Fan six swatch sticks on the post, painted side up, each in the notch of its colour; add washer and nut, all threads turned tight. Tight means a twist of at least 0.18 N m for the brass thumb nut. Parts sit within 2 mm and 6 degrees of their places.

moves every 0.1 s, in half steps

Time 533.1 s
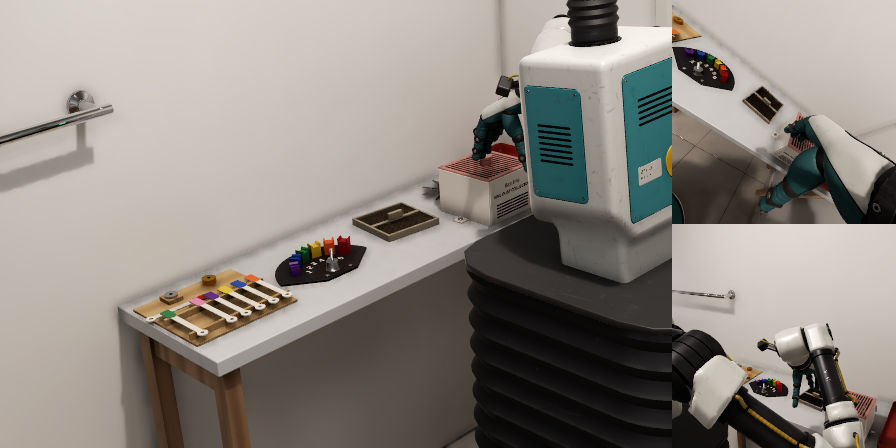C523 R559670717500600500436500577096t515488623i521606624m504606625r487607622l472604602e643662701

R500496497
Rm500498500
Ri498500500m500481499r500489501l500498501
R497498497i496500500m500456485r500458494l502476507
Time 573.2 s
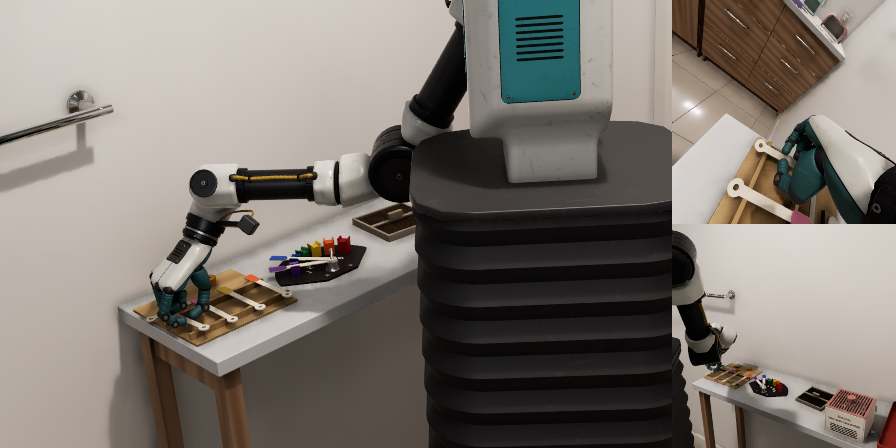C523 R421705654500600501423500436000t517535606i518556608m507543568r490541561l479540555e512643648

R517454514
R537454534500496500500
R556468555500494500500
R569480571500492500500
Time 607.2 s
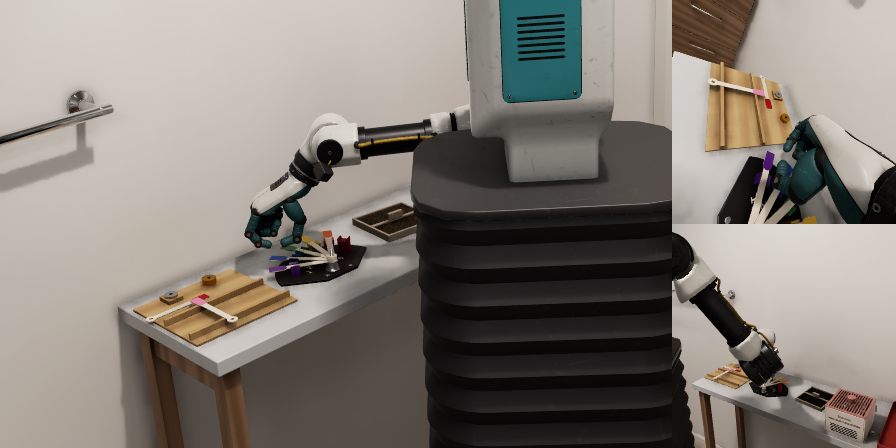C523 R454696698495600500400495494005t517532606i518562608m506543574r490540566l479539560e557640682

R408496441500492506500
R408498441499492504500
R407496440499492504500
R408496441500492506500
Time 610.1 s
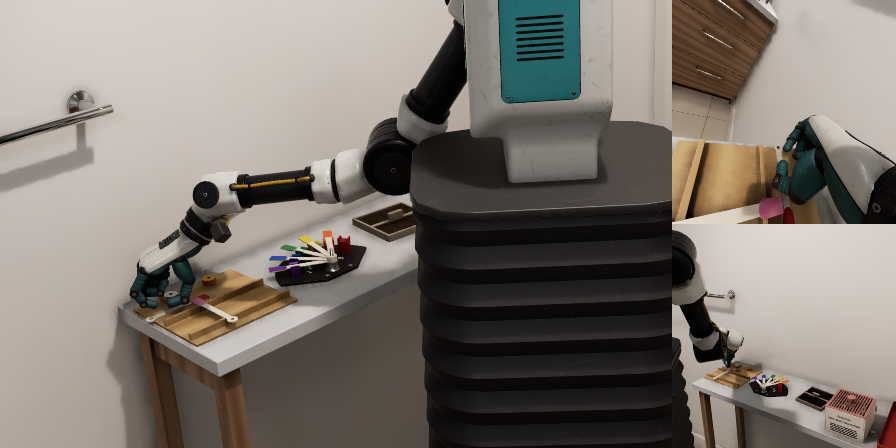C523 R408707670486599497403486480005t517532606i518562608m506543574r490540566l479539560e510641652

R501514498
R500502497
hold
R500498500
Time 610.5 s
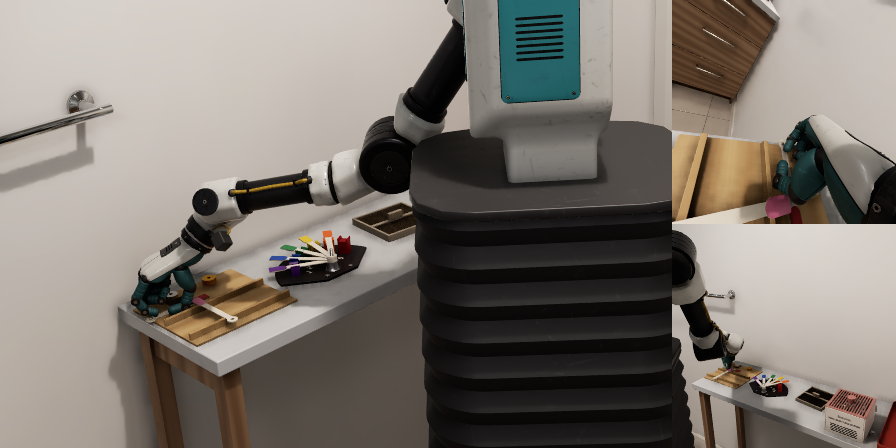C523 R408710670486599497403486480005t517532606i518562608m506543574r490540566l479539560e509640652

R497498503
R495496509
R494496510
R492496509t500500501
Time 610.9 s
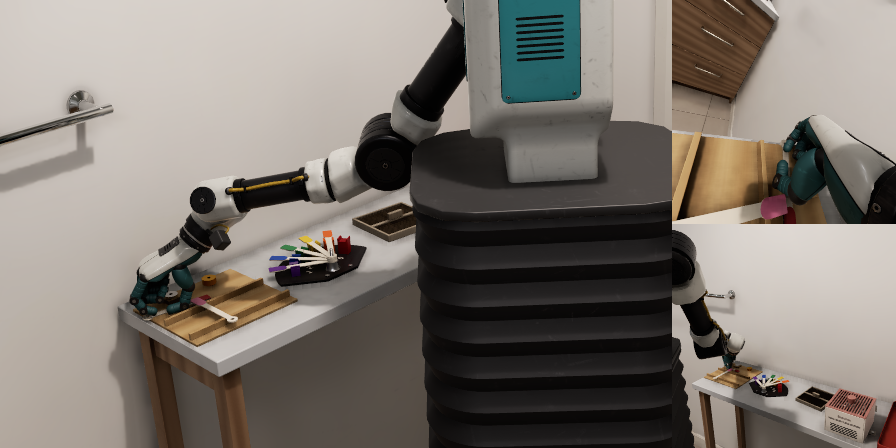C523 R407710672486599497403486480005t517532606i518562608m506543574r490540566l479539560e507639653

R494496508
R496496505
R497498503
hold
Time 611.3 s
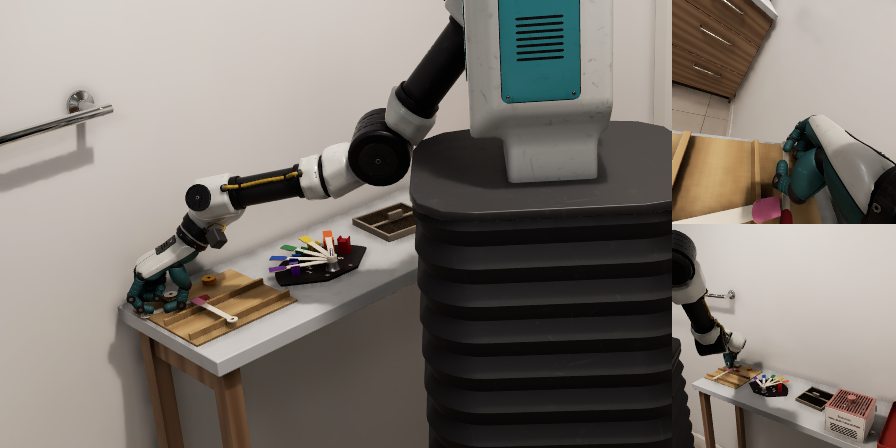C523 R406710673486599497403486480005t518532607i518562608m506543574r490540566l479539560e505637654

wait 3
R501496498
R501490498
R501480498
R501464498
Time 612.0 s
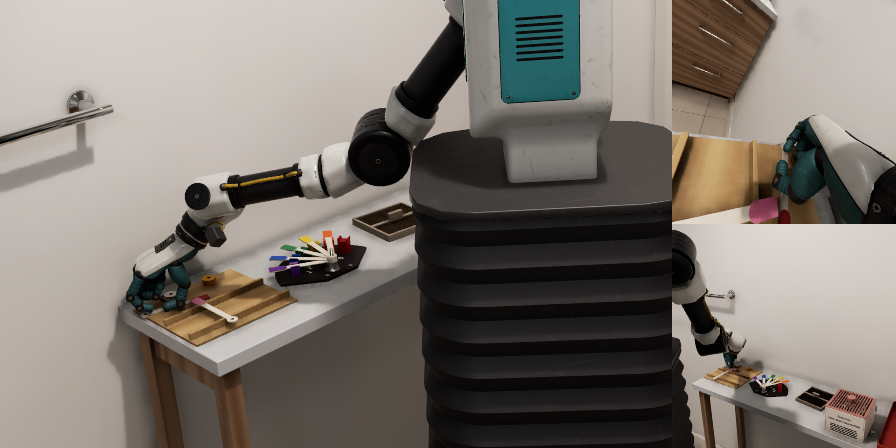C523 R406708673486599497403486480005t517532607i518562608m506543574r490540566l479539560e505637654

R504452498500502500500
R504442498501516498500
R506440500501534496500
R506456500500556494500
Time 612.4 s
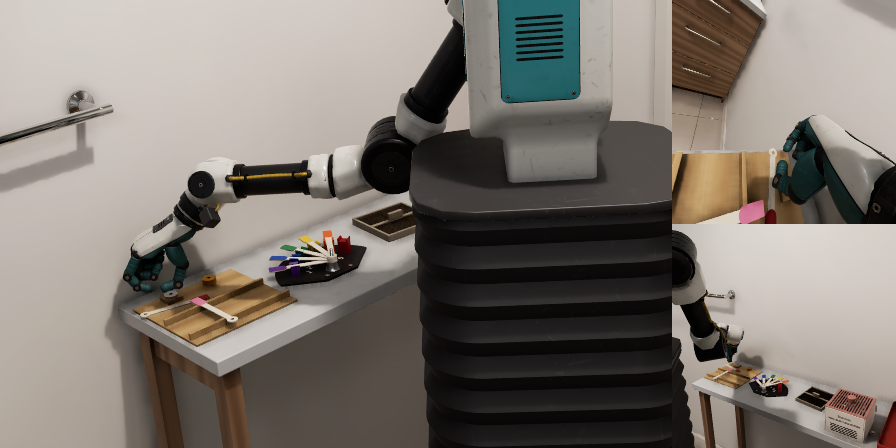C523 R406698673487599499401487490005t517532607i518562608m506543574r490540566l479539560e510641652

R509476502499570492500
R509492502498578490500
R507494504498582490500
R507498504496584492500
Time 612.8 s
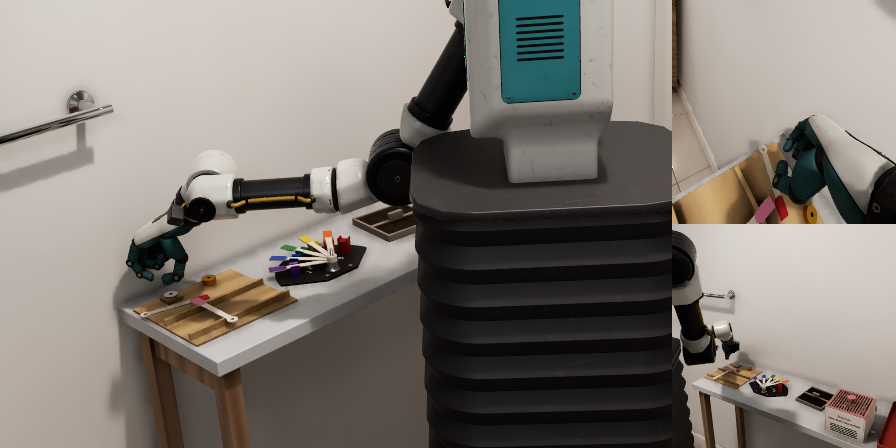C523 R408696675494600502408494539005t517532607i518562608m506543574r490540566l479539560e510642643

R507500504496582492500
R507506504497572495500
R506512505497560495500
R506522502497542497500
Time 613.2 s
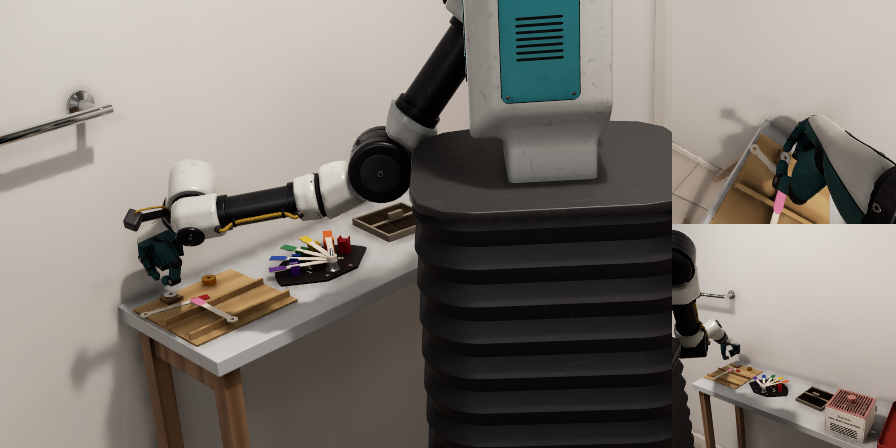C523 R409697676499600501438499578005t517532607i518562608m506543574r490540566l479539560e503638638

R504524501498526499500
R504520498498512499500
R501510498
R501502498500502500500
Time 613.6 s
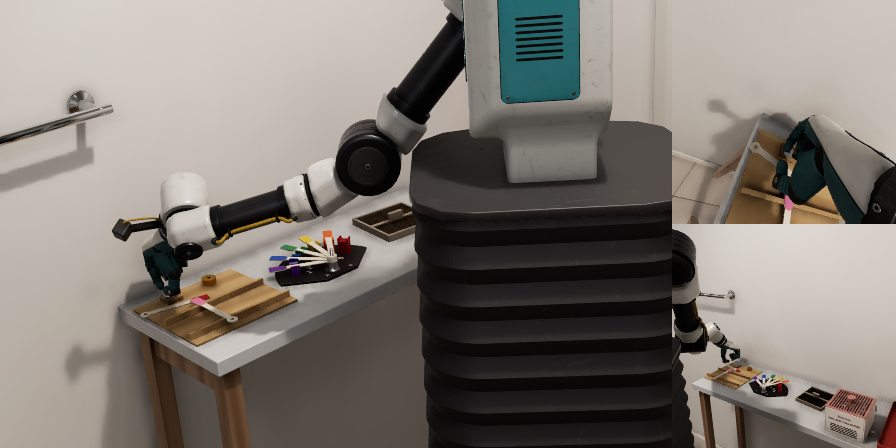C523 R410702676500600500448500585005t517532607i518562608m506543574r490540566l479539560e499635638

hold
hold
hold
R501490498
R501482498500498500500
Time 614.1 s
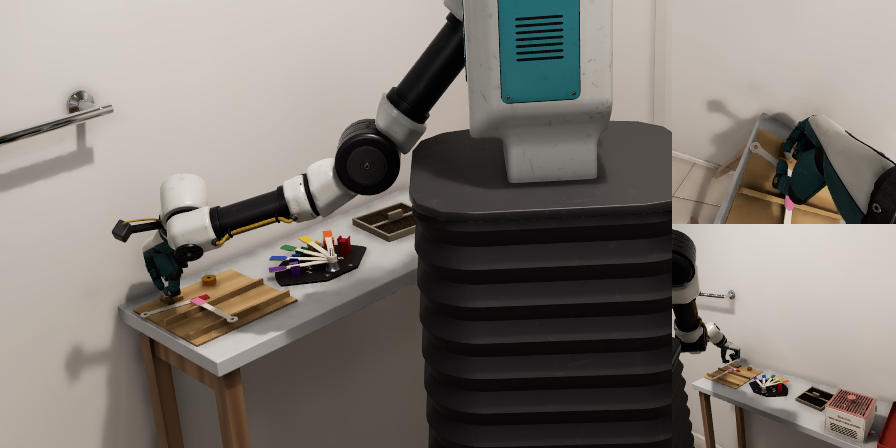C523 R410702676500600500449500586005t517532607i518562608m506543574r490540566l479539560e499635638

R498474496500492500500
R495468493500484500500
R488472490500468500500
R481480489500454500500
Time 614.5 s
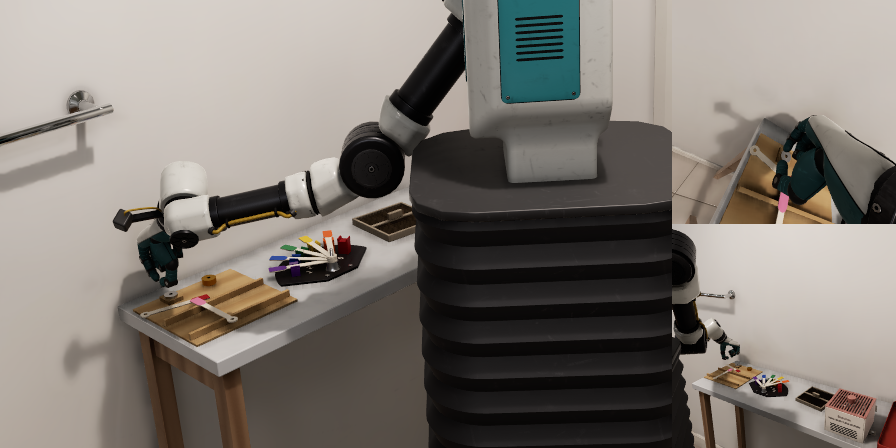C523 R408697675500600500439500579005t517532607i518562608m506543574r490540566l479539560e501637638

R473490485500442500500
R470496483502434501500
R472504484502438501500
R479512488500450500500
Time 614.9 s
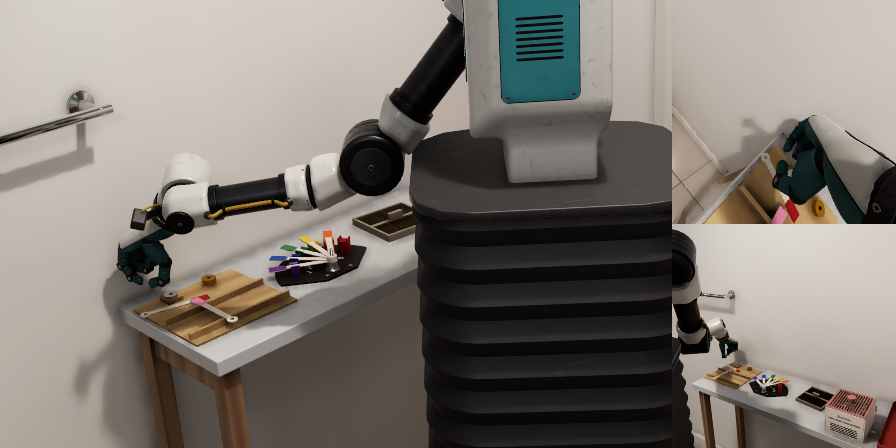C523 R403697673500600501412500548005t517532607i518562608m506543574r490540566l479539560e501636641

R486520491500466500500
R492522494499480502500
R498518496499490502500
R500510497
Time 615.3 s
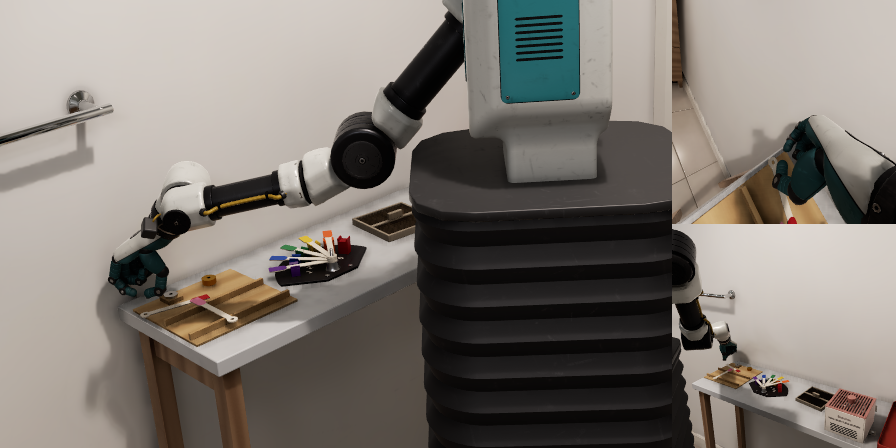C523 R400701672500600500406500533005t517532607i518562608m506543574r490540566l479539560e498634643

hold
hold
hold
R504502498t500498499i500502500
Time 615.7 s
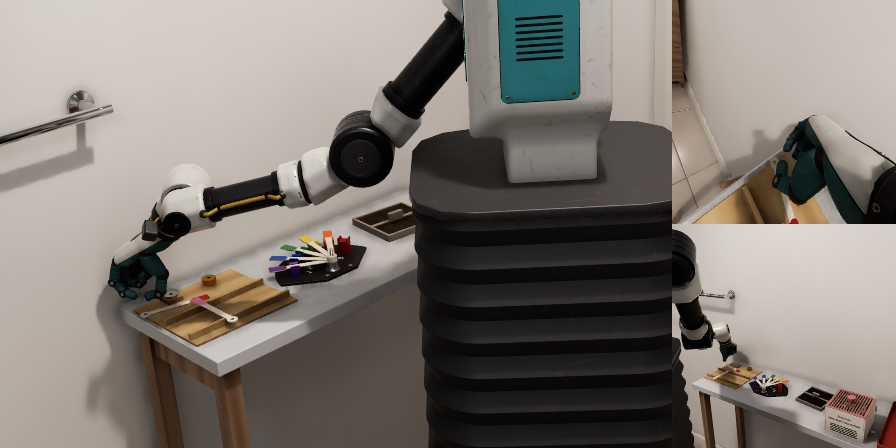C523 R400702672500600500405500532005t517532607i518562608m506543574r490540566l479539560e498634643

R504512498
R503528500
R500538500t500499500
R501530498
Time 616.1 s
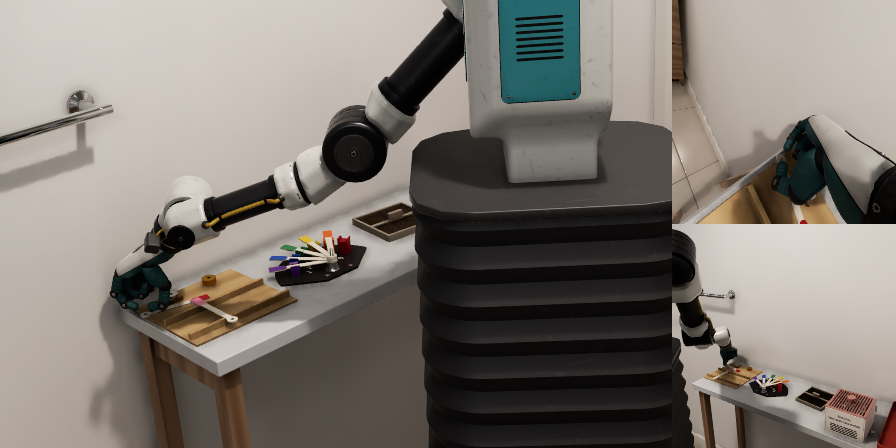C523 R400708672500600499405500533008t517530606i518564608m506544574r490540566l479539560e495631643

R503516497
hold
R503498497
R501496498
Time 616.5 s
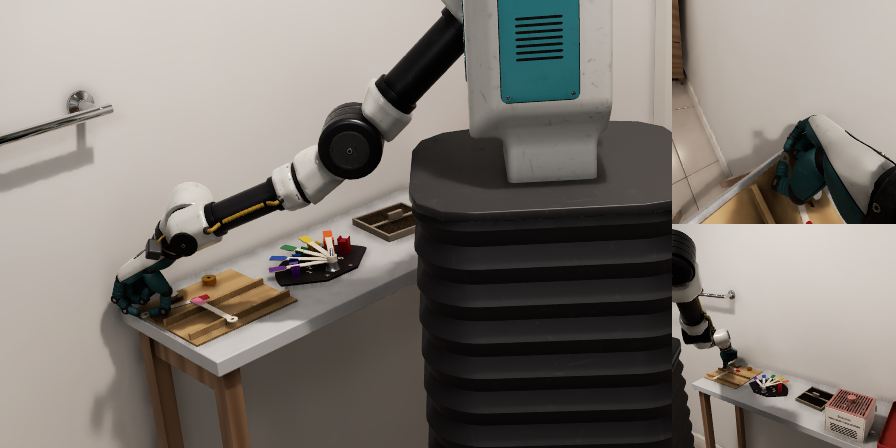C523 R400710672500600500405500533008t517530606i518564608m506544574r490540566l479539560e494630643

hold
hold
hold
Rt500505500i500495500
hold
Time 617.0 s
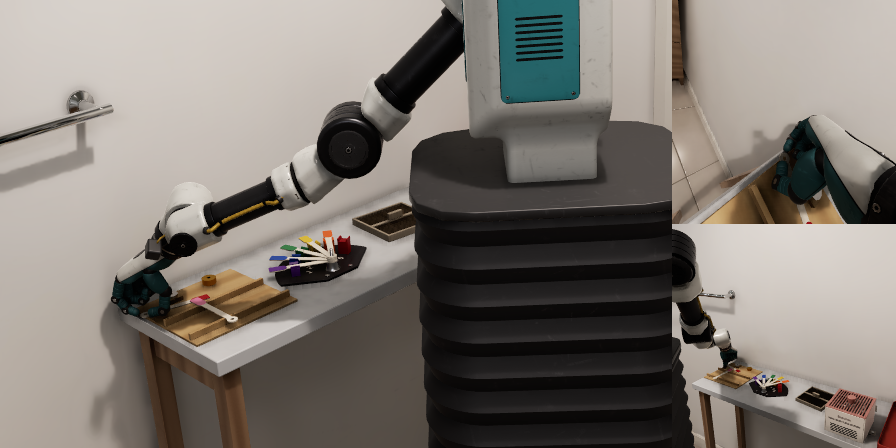C523 R400710672500600500405500533005t517532606i518561608m506544574r490540566l479539560e494630643

Ri500495500
Rt500499499i500499499
Rt501501498i501497497m500500498r500501498l500501498
Ri501497498m500500497r500500497l501500497
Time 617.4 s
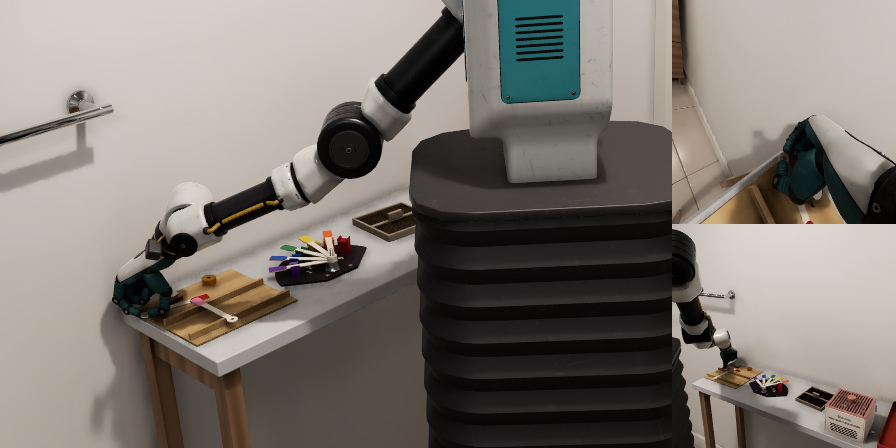C523 R400710672500600500405500533005t518532606i518561607m506544573r490540565l478539559e494630643

Rt500503499m500500497r500500497l501500497
Rm500500497r500500497l501500498
Rm500500497r500500497l500500498
Rm500500497l500501498
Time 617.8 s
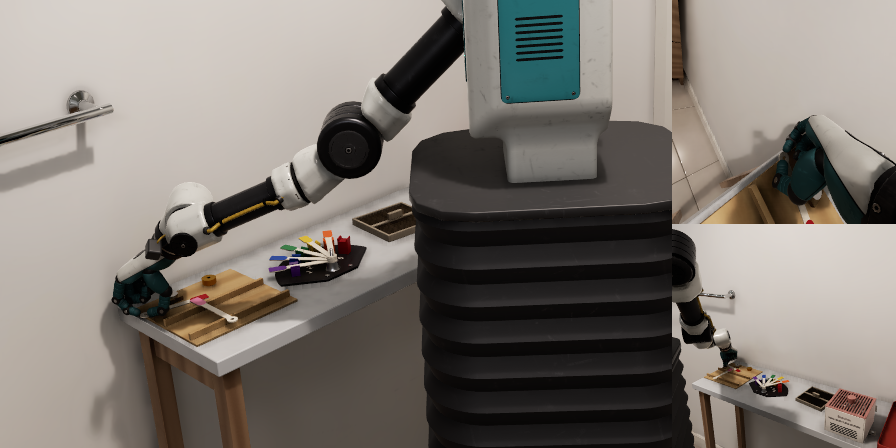C523 R400710672500600500405500533005t517532606i518561608m506544569r490540561l479539555e494630643

hold
Ri500496499m500500498r500501499l500501499
R503490497
R503480497
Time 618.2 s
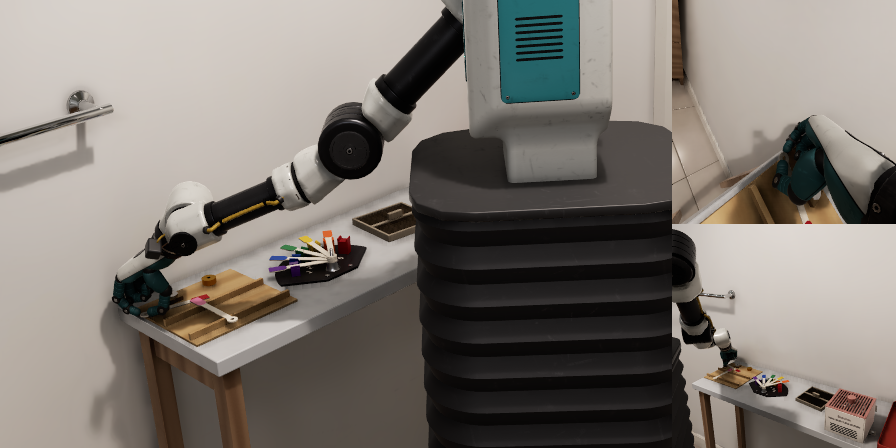C523 R400709672500600500405500533005t517532606i518561608m506544567r490541560l479541554e494630643

R504464498502498501500r500501499l500500499
R509452502
R526446509501492498500
R547446516500488500500
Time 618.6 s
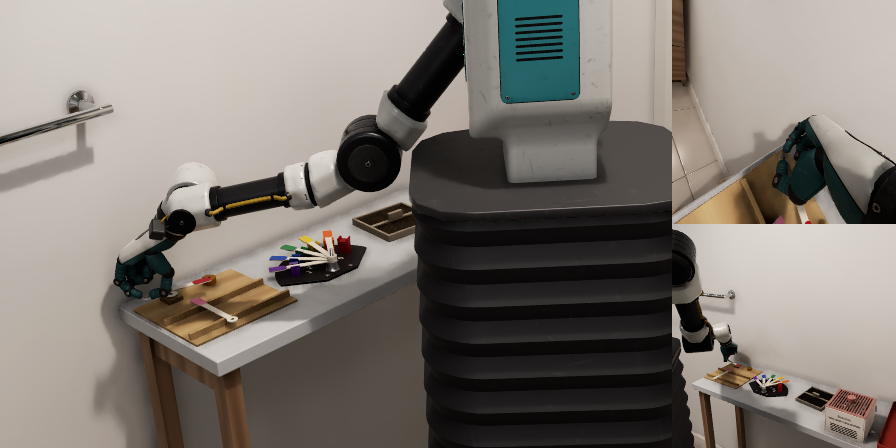C523 R403701673500600500404500529005t517532606i518561608m506544567r490542559l478541553e500636643

R573458525500480500500
R596472531500476500500
R605486536500472500500
R610494537498470499500
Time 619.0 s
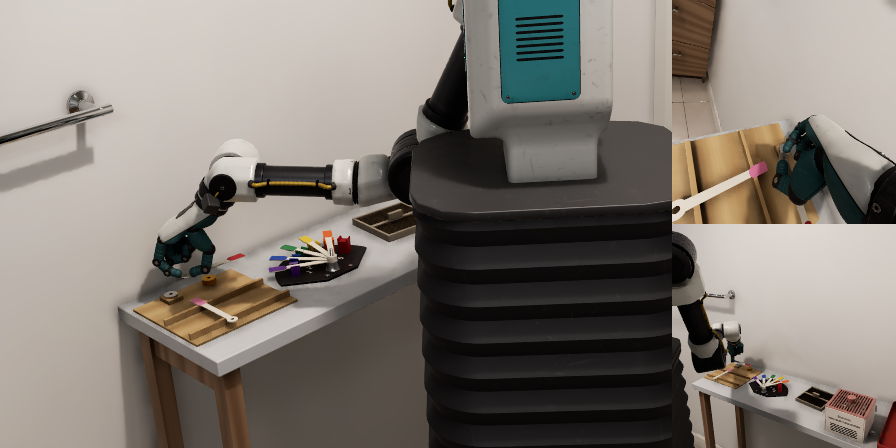C523 R421696679499600501401499513005t517532606i518561608m506544567r490542559l478541553e519646651

R608496539498470499500
R608496539500470500500
R607496538500470500500
R610498537500470500500
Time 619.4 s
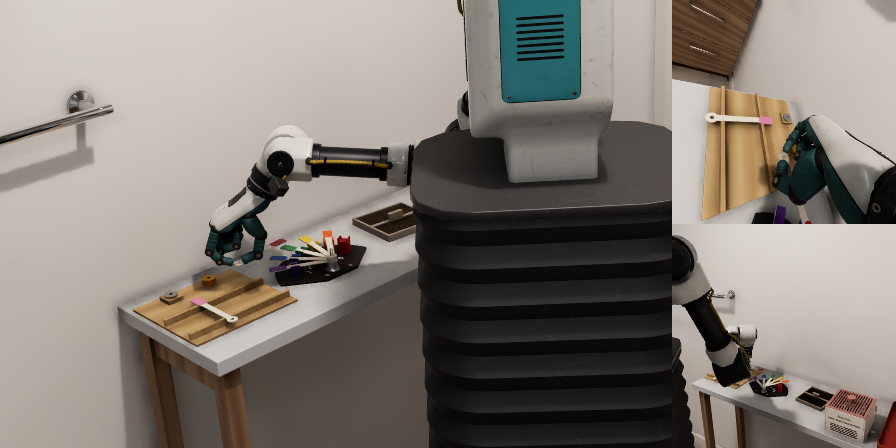C523 R443696687500600501400500492005t517532606i518561608m506544567r490542559l478541553e541648666

R608498539500472500500
R608498539498472499500
R607496538498472499500
R605498536498472499500
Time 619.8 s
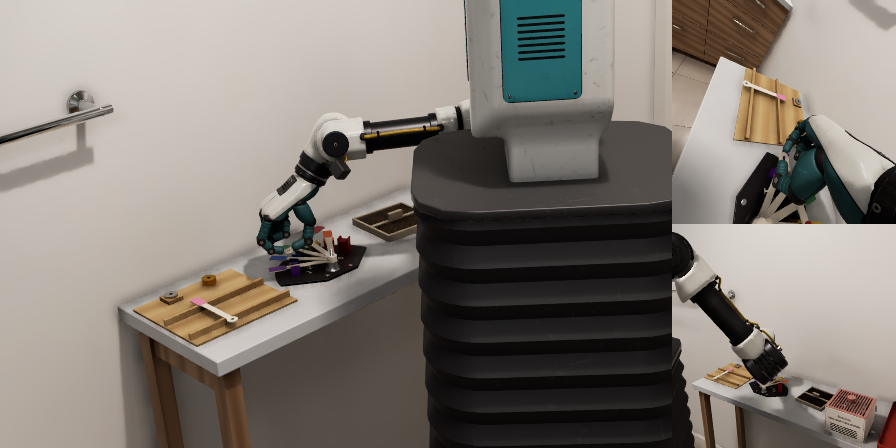C523 R464696695500600500404500473005t517532606i518561608m506544567r490542559l478541553e562637686

R595500533500474500500
R579500527500478500500
R559500521500484500500
R541502514498488499500
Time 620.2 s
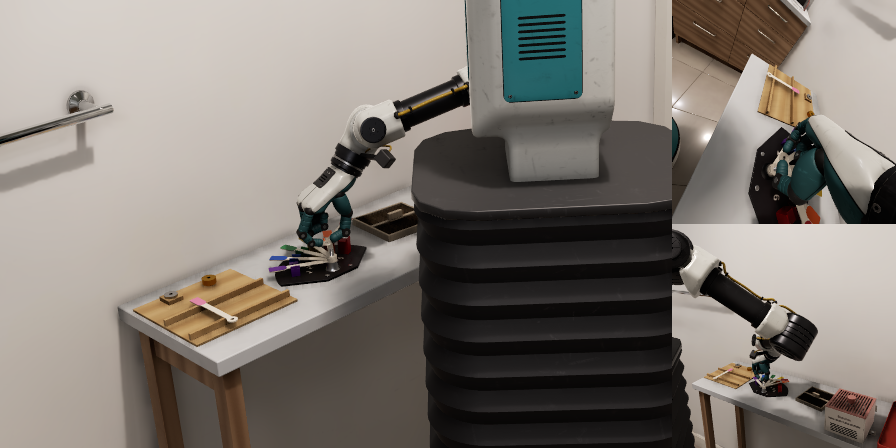C523 R479697700499600500408500460005t517532606i518561608m506544567r490542559l478541553e573618701

R525502508
R515502504501496498500
R506502502501498498500
hold
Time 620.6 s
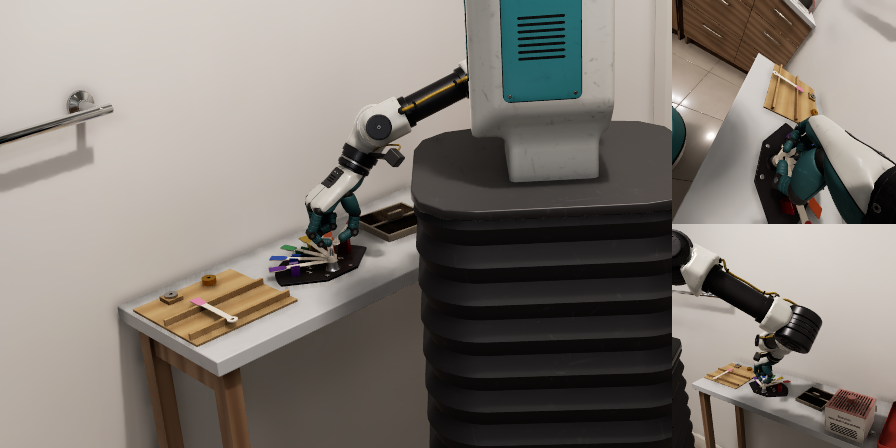C523 R482697702500600500410500457005t517532606i518561608m506544567r490542559l478541553e574613704

hold
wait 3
R497498497
hold
hold
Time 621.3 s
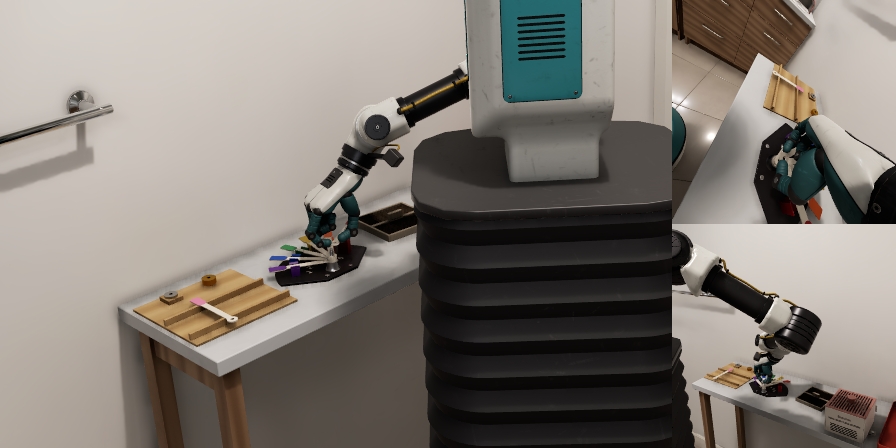C523 R482698702500600500410500457005t517532606i518561608m506544567r490542559l478541553e574614704

hold
R496502499
R493506499
R492506501500502500500
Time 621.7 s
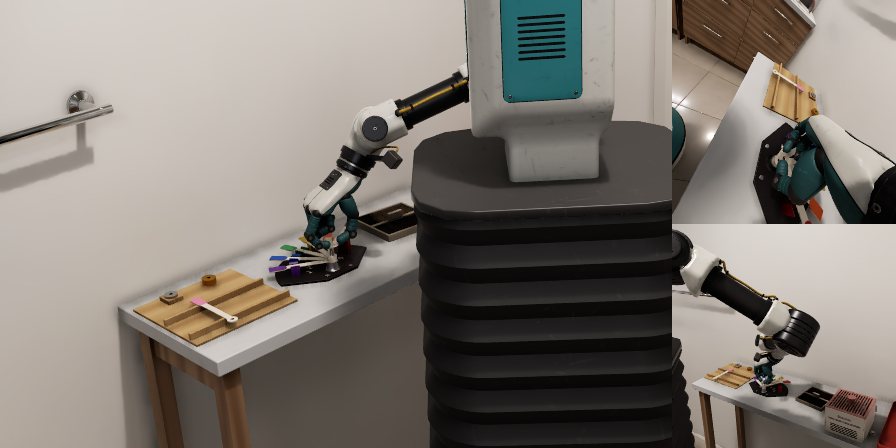C523 R481699702500600500409500457005t517532606i518561608m506544567r490542559l478541553e573615703

R493504499
R494504500
R494504500
R494502500
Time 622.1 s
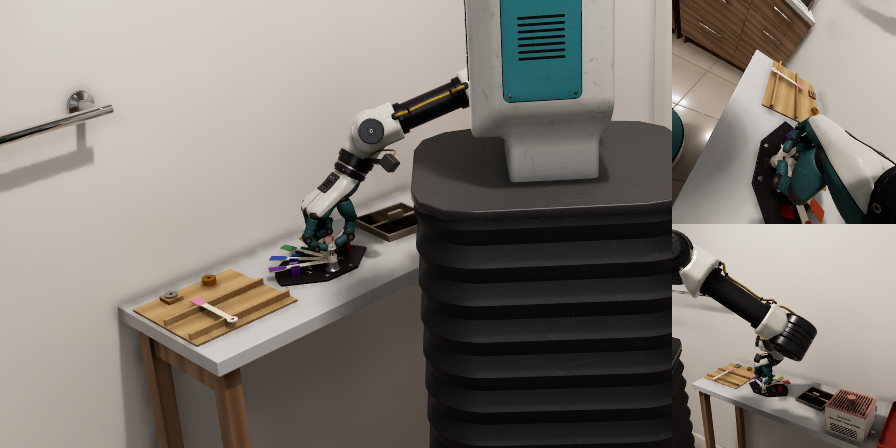C523 R480700702500600500409500458005t517532606i518561608m506544567r490542559l478541553e573618701

R496502499
hold
R501500496
R501500496
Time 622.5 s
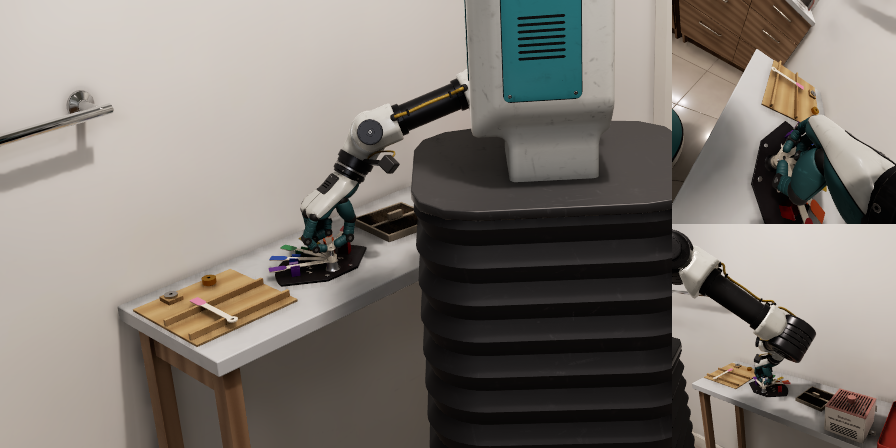C523 R480700702500600500409500458005t517532606i518561608m506544567r490542559l478541553e572619701

hold
R501502498
R498500499
hold
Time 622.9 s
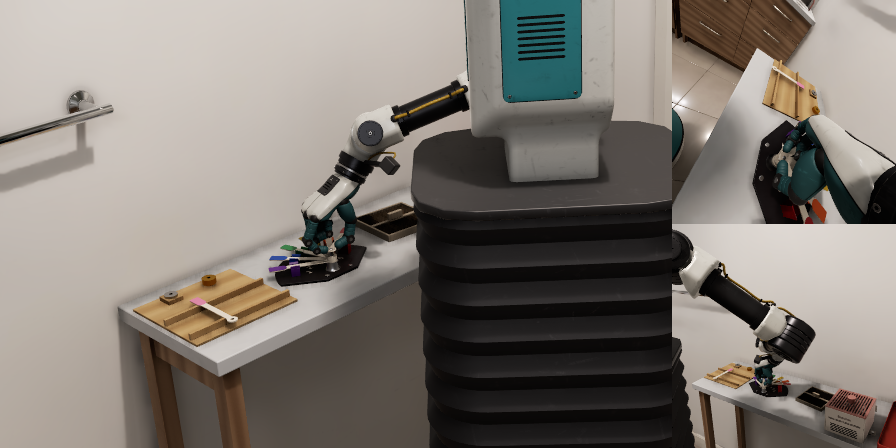C523 R480701702500600500409500458005t517532606i518561608m506544567r490542559l478541553e572619700

R497498497
hold
hold
R500498497
Rt501502499i501496497
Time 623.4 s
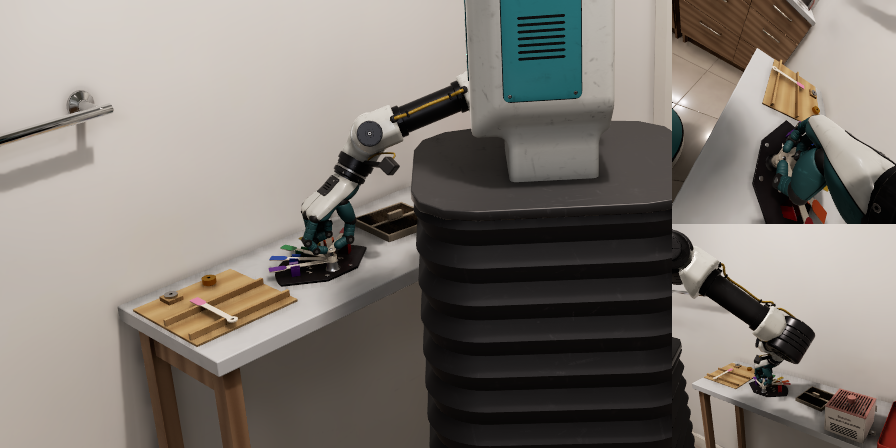C523 R480701702500600500409500458005t517532606i518561608m506544567r490542559l478541553e572620700

hold
hold
R500500497500504500500
R500504497500506500500
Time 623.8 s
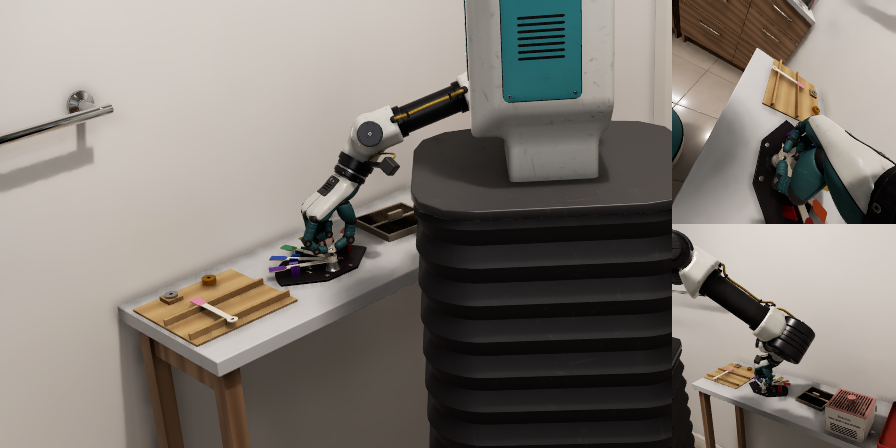C523 R480701702500600500409500459005t518532607i518560607m506544567r490542559l478541553e572620700

R500506497500508500500
R500506497500506500500
R500504497500504500500
R500502497500504500500
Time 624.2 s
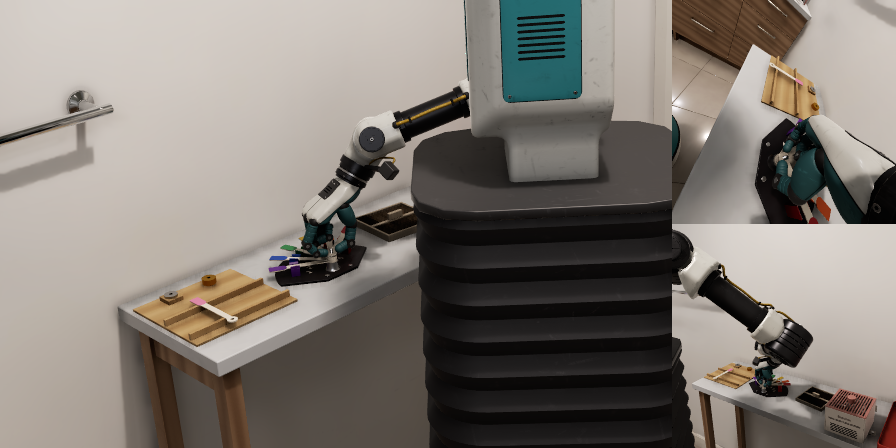C523 R480703702500600500407500463005t517532607i518560607m506544567r490542559l478541553e573622698

hold
hold
hold
Rt500501499i500498499
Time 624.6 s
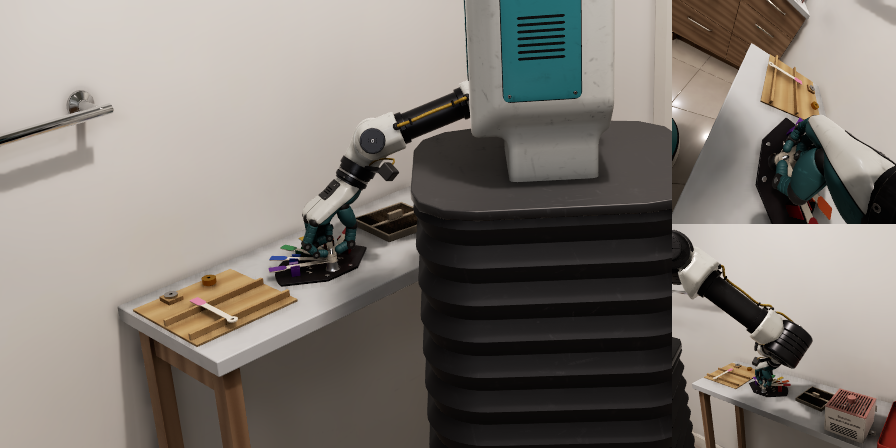C523 R480703702500600500407500464005t517532607i518560607m506544567r490542559l478541553e573622698

Rt499500500i500499500
Rt500498500i500502500
hold
Ri500502500m500500501r500500501l500500501
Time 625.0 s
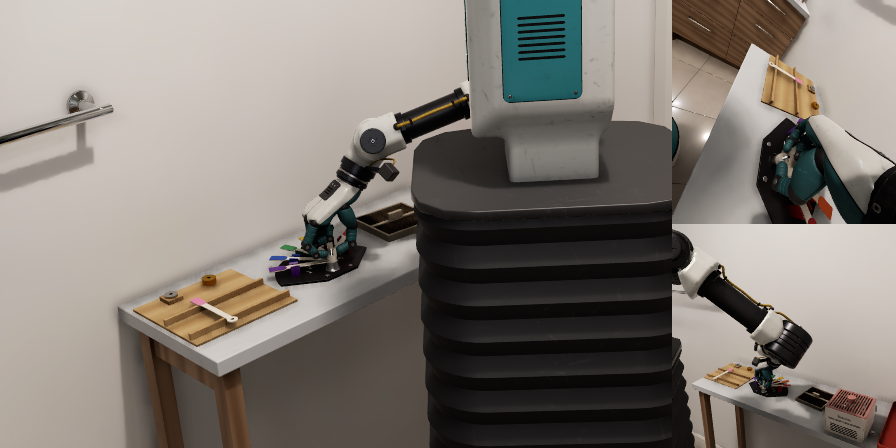C523 R480703702500600500407500464007t517530607i518562607m506544567r490542559l478541553e573622698

Rm500500504r500500502l501499502
R498494499i499501500m500500505l501498503
R498486499m500500505r500500502l501498503
R494476498i500501500m500500502r500500502
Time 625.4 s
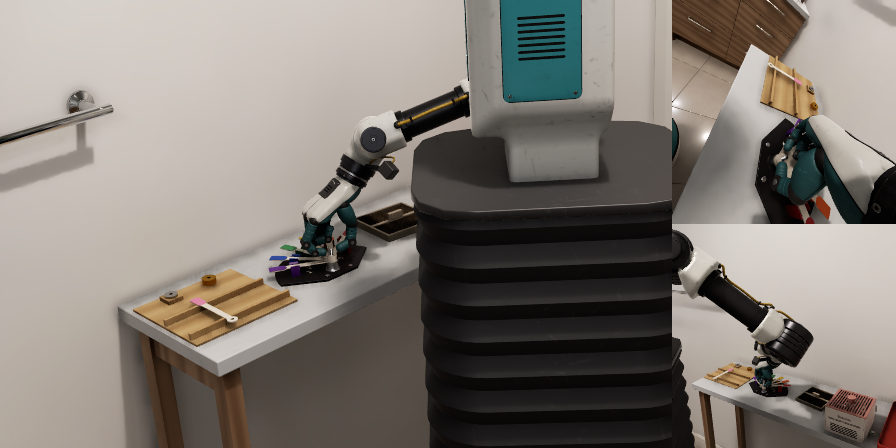C523 R480702702500600500407500464008t517530607i518563608m506543572r490541562l479538557e573621699

R490466497500502500500m500500502l500500502
R471464491500506500500m500500502r499500502
R446470483500510500500
R418482476500514500500r500500502l500500501
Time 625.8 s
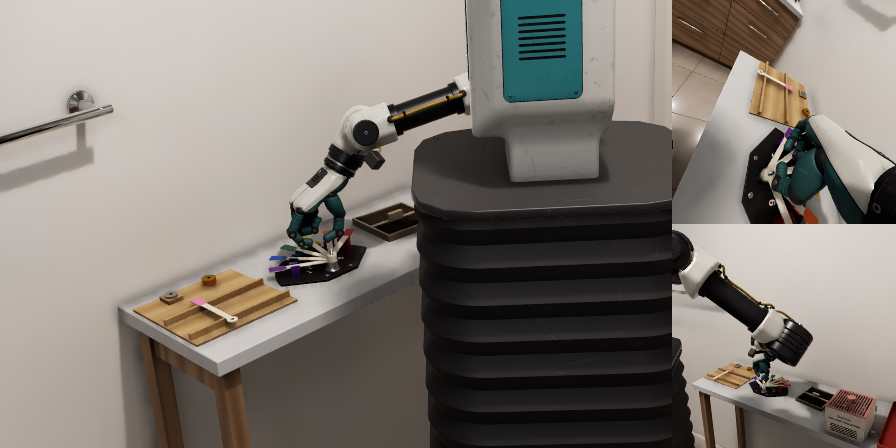C523 R473696701500600500405500468008t517530607i518564608m507543574r490541564l479539558e571622699

R403490473500518500500l500500501
R394496471501520498500r500499501
R391496471501520498500r500499501
R394496471500518500500
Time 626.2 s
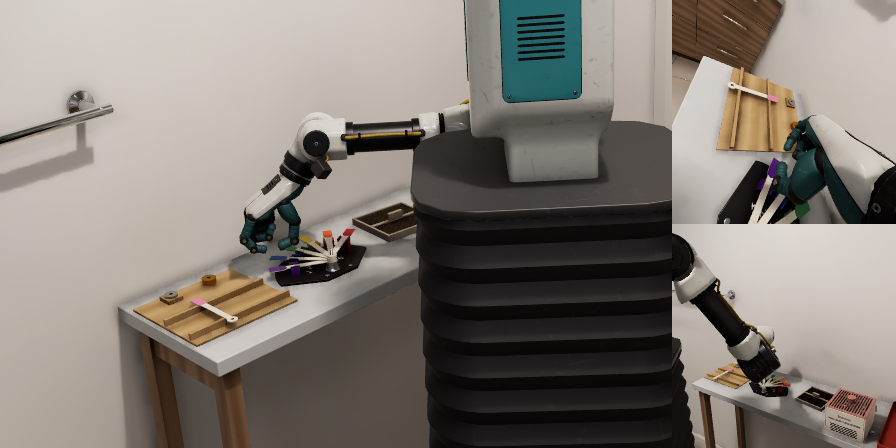C523 R452696695501600500402500481008t517530607i518564608m507543574r490540565l478539559e555640683

R395496472502520501500
R397498471502520501500
R397498471502520501500
R395498472502520501500
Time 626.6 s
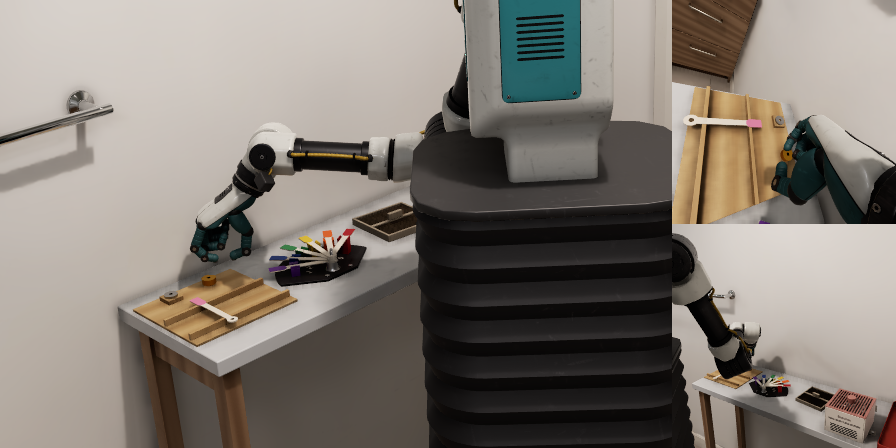C523 R432696690500600500400500494008t517530607i518564608m507543574r490540566l479539559e533645668

R395498472502520501500
R403502473502518501500
R420508477502514501500
R442514482503512500500
